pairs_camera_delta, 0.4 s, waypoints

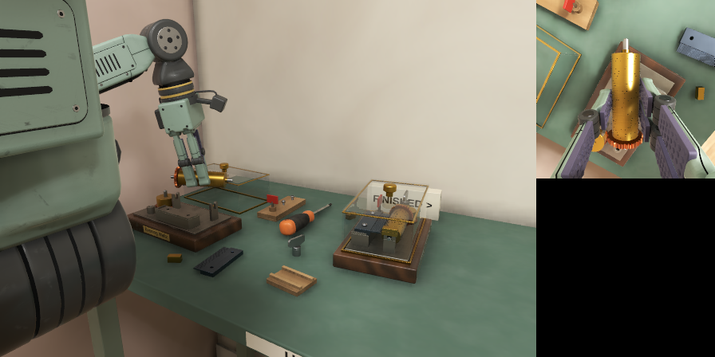R -133 -11 766, 20 91 35, -12 38 -92, 29. Base. Camera 1143, -3 -96 -28

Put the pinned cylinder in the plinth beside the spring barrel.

position x=-22 y=+21 z=+33 rotation rx=-5.4 ry=+25.4 rz=+7.1 grip=-29 | base forward=+0 left=+0 turn_left=+0.0
